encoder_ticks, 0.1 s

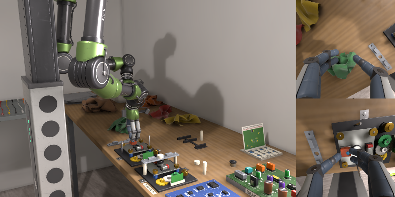R joints -37 -24 99 37 -55 112, 249 -30 863, 0 -1 -100, -4 -100 1, 19, tips 0 -19 145, 12 17 146, -12 18 147. L joints 2 -17 109 30 -107 42, 360 172 947, 27 -5 -96, -69 -70 -16, 34, tips 0 26 145, 12 -25 146, -12 -25 147. Torso joints 826. Base. Camera -282 -1184 1330, 46 86 -22, 88 -47 -2
1631,1779,3177,2470,1426,3327,19,0,-19,145,12,17,146,-12,18,147,2075,1852,3291,2389,833,2530,34,0,26,145,12,-25,146,-12,-25,147,826,0,0,2048

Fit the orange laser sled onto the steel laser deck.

1634,1778,3178,2472,1424,3324,12,0,-15,145,12,12,147,-12,13,147,2076,1852,3291,2389,833,2530,34,0,27,146,12,-25,146,-12,-25,147,826,0,0,2048
